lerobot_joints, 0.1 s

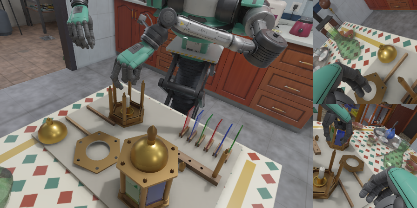R joints 41 100 -33 116 118 -46 -10, 453 -312 245, -2 27 -96, 89 44 10, 30, tips 15 24 124, 21 69 126, 4 69 125, -12 70 122, -28 72 109. L joints 84 18 -73 88 53 -69 38, 570 -79 204, 3 -4 -100, -85 52 -4, 33, tips 15 -22 124, 24 -70 125, 6 -71 125, -10 -40 66, -21 -39 59. Torso joints 228. Base. Camera 1015 194 515, -75 -28 -60, -41 91 10
{"right_j1.pos": 41.4, "right_j2.pos": 99.6, "right_j3.pos": -33.5, "right_j4.pos": 116.5, "right_j5.pos": 118.4, "right_j6.pos": -45.7, "right_j7.pos": -10.1, "right_grip.pos": 31, "right_thumb_x.pos": 15.1, "right_thumb_y.pos": 24.1, "right_thumb_z.pos": 124.1, "right_index_x.pos": 21.0, "right_index_y.pos": 69.3, "right_index_z.pos": 125.7, "right_middle_x.pos": 4.1, "right_middle_y.pos": 69.3, "right_middle_z.pos": 125.3, "right_ring_x.pos": -12.4, "right_ring_y.pos": 70.1, "right_ring_z.pos": 121.7, "right_little_x.pos": -27.6, "right_little_y.pos": 72.0, "right_little_z.pos": 109.3, "left_j1.pos": 84.4, "left_j2.pos": 17.7, "left_j3.pos": -73.3, "left_j4.pos": 88.3, "left_j5.pos": 53.5, "left_j6.pos": -69.0, "left_j7.pos": 38.2, "left_grip.pos": 35, "left_thumb_x.pos": 14.9, "left_thumb_y.pos": -22.4, "left_thumb_z.pos": 124.2, "left_index_x.pos": 23.9, "left_index_y.pos": -70.4, "left_index_z.pos": 125.4, "left_middle_x.pos": 6.1, "left_middle_y.pos": -70.8, "left_middle_z.pos": 125.4, "left_ring_x.pos": -9.8, "left_ring_y.pos": -40.2, "left_ring_z.pos": 65.9, "left_little_x.pos": -20.9, "left_little_y.pos": -39.0, "left_little_z.pos": 59.3, "t1.pos": 228.1, "forward.pos": 0.0, "left.pos": 0.0, "turn_left.pos": 0.0}

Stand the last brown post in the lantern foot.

{"right_j1.pos": 41.4, "right_j2.pos": 99.5, "right_j3.pos": -33.4, "right_j4.pos": 116.5, "right_j5.pos": 118.2, "right_j6.pos": -45.7, "right_j7.pos": -9.9, "right_grip.pos": 31, "right_thumb_x.pos": 15.1, "right_thumb_y.pos": 24.7, "right_thumb_z.pos": 124.3, "right_index_x.pos": 21.0, "right_index_y.pos": 69.4, "right_index_z.pos": 125.7, "right_middle_x.pos": 4.1, "right_middle_y.pos": 69.2, "right_middle_z.pos": 125.4, "right_ring_x.pos": -12.4, "right_ring_y.pos": 70.5, "right_ring_z.pos": 121.8, "right_little_x.pos": -27.6, "right_little_y.pos": 71.9, "right_little_z.pos": 109.4, "left_j1.pos": 83.7, "left_j2.pos": 23.9, "left_j3.pos": -71.5, "left_j4.pos": 91.2, "left_j5.pos": 56.1, "left_j6.pos": -68.5, "left_j7.pos": 34.5, "left_grip.pos": 35, "left_thumb_x.pos": 15.1, "left_thumb_y.pos": -22.7, "left_thumb_z.pos": 124.2, "left_index_x.pos": 23.9, "left_index_y.pos": -70.4, "left_index_z.pos": 125.4, "left_middle_x.pos": 6.1, "left_middle_y.pos": -70.8, "left_middle_z.pos": 125.4, "left_ring_x.pos": -9.8, "left_ring_y.pos": -40.3, "left_ring_z.pos": 65.1, "left_little_x.pos": -20.7, "left_little_y.pos": -38.8, "left_little_z.pos": 59.2, "t1.pos": 228.0, "forward.pos": 0.1, "left.pos": 0.0, "turn_left.pos": 0.0}
